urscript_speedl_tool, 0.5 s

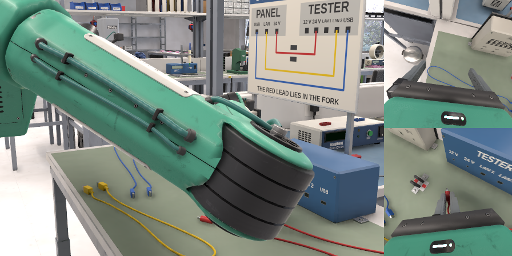R 104 303 898, 21 79 58, 93 1 -36, 11. L -210 164 1369, 53 79 30, 49 1 -87, 110. Base. Camera 368, 0 21 98, 100 0 0

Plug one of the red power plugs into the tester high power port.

speedl(in_tool([0.027, 0.014, 0.021, -0.44, 0.01, 0.57]), a=5) # right
rq_move(255) # right
speedl(in_tool([0.000, 0.000, 0.000, 0.00, 0.00, 0.00]), a=5) # left
rq_move(0) # left
set_base([0.000, 0.000, 0.000])
